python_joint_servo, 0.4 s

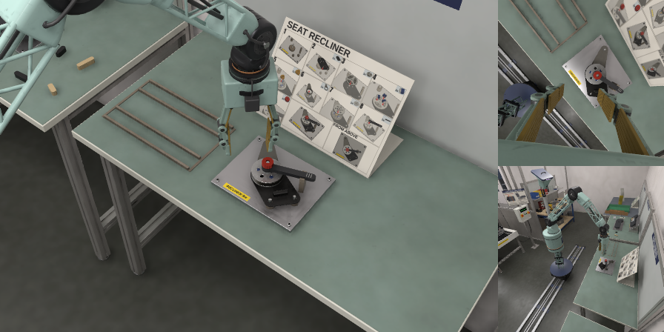R joints 40 46 91 0 44 123, 683 -549 1094, 0 0 -100, 28 -96 0, 90. Torso joints 294. Base. Camera -339 -709 2242, 63 10 -77, 16 -99 0
arm.servo_j([0.699, 0.801, 1.581, 0.001, 0.764, 2.155])
arm.gripper.move(0.090)
torso.move(0.294)
base.move(0.000, 0.000, 0.000)

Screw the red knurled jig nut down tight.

finish()
